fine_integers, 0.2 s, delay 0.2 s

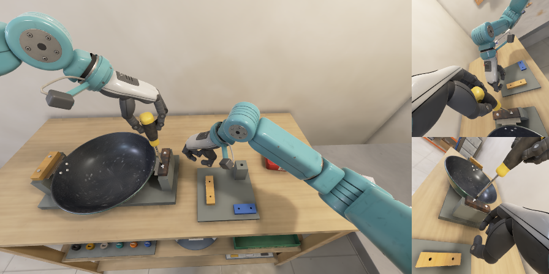R 457 0 142, 0 0 -100, 49 87 0, 6, tips 17 32 106, 18 63 108, 6 43 75. L 455 116 303, 0 0 -100, -40 92 0, 23, tips 16 -26 124, 24 -64 126, 6 -63 126. Base. Head -3 46. Camera 144 -4 576, 70 -4 -72, -5 -100 0
45663,40,14162,7903,30398,-35,640,1735,3158,10627,1809,6255,10806,625,4341,7462,45514,11616,30350,-6448,30705,60,2270,1574,-2579,12445,2392,-6406,12563,638,-6291,12562,0,0,0,-514,7982

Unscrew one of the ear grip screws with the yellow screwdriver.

45719,39,14172,7900,30404,-40,610,1739,3073,10662,1803,6223,10835,622,4344,7500,45439,11810,30307,2512,31297,-71,768,1848,-4723,11836,2247,-5096,12150,587,-5415,12226,0,9,1,-519,7981
